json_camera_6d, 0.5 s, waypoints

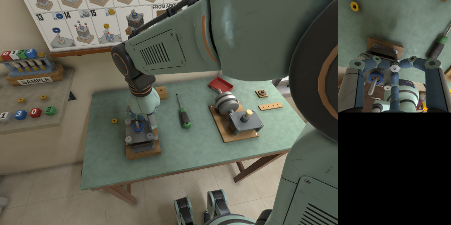R -75 25 545, 1 59 81, 100 3 -3, 24, tips 0 -20 132, 18 10 133, -17 11 133. Base. Camera 571, 0 -59 -81
{"arm": {"position": [-0.075, 0.025, 0.545], "rotation": [0.047, -0.808, 0.587, 0.999, 0.035, -0.032], "gripper": 0.024, "thumb": [0.000, -0.020, 0.132], "index": [0.018, 0.010, 0.133], "middle": [-0.017, 0.011, 0.133]}, "base": [0.000, 0.000, 0.000]}

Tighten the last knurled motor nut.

{"arm": {"position": [-0.075, 0.026, 0.545], "rotation": [-0.273, -0.778, 0.565, 0.962, -0.225, 0.155], "gripper": 0.014, "thumb": [0.000, -0.015, 0.132], "index": [0.013, 0.008, 0.133], "middle": [-0.013, 0.008, 0.133]}, "base": [-0.001, 0.000, 0.000]}
